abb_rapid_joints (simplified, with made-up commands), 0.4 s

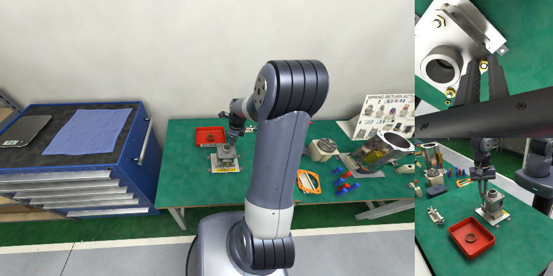R joints 1 35 93 0 51 -62, 492 -4 146, 0 0 -100, 88 -47 0, 12. Torso joints 532. Base. Head -3 50. Camera 18 150 753, 64 -3 -77, -5 -100 0
MoveAbsJ [0.6,35.2,93.2,-0.1,51.4,-62.4], v10, fine, tool0;
g_MoveTo 12.5;
Set_torso [531.6];
Set_base [0.0,0.0,0.0];
Set_head [-3.0,50.0];

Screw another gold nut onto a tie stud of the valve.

MoveAbsJ [0.7,35.4,93.3,0.0,51.0,-10.5], v10, fine, tool0;
g_MoveTo 9.6;
Set_base [-0.2,0.1,0.0];
Set_head [-2.9,49.9];
